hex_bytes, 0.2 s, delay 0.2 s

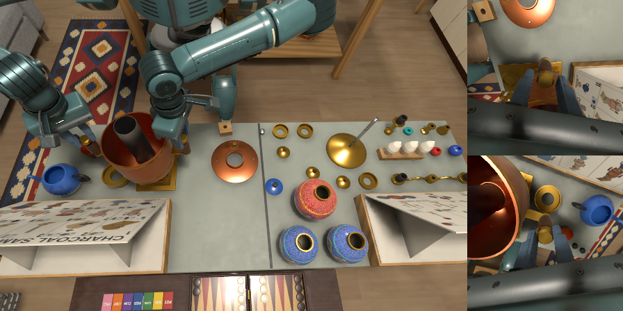R -349 528 296, 0 100 1, -84 0 -54, 24. L -114 529 304, 1 100 -1, -24 -1 -97, 35. Base. Camera 770, 2 90 44, 100 -2 0

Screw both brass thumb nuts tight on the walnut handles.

800800800800800800FFF801802806800800800D2D800800800
